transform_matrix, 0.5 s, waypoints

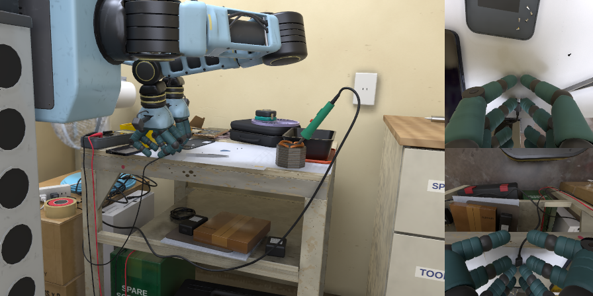R 331 -119 627, 19 0 -98, 2 100 0, 17, tips 19 -17 109, 19 16 110, -19 16 109, -19 -17 109. L 405 -123 637, 2 0 -100, -6 -100 0, 3, tips 19 10 131, 19 -10 131, -19 -10 131, -19 10 131. Base. Camera -526 -528 841, 94 27 -19, 28 -96 3
right matrix: -0.981 0.025 0.191 0.331 0.025 1.000 -0.001 -0.119 -0.191 0.003 -0.982 0.627; gripper: 0.017; thumb: 0.019 -0.017 0.109; index: 0.019 0.016 0.110; middle: -0.019 0.016 0.109; ring: -0.019 -0.017 0.109
left matrix: 0.998 -0.063 0.018 0.405 -0.063 -0.998 -0.002 -0.123 0.018 0.001 -1.000 0.637; gripper: 0.003; thumb: 0.019 0.010 0.131; index: 0.019 -0.010 0.131; middle: -0.019 -0.010 0.131; ring: -0.019 0.010 0.131
base: 0.000 0.000 0.000

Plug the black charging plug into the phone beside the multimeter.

right matrix: -0.981 0.025 0.191 0.331 0.025 1.000 -0.002 -0.119 -0.191 0.003 -0.982 0.627; thumb: 0.019 -0.016 0.110; index: 0.019 0.017 0.109; middle: -0.019 0.017 0.110; ring: -0.019 -0.016 0.109
left matrix: 0.998 -0.063 0.018 0.402 -0.063 -0.998 -0.002 -0.123 0.018 0.001 -1.000 0.637; thumb: 0.019 0.009 0.131; ring: -0.019 0.010 0.132
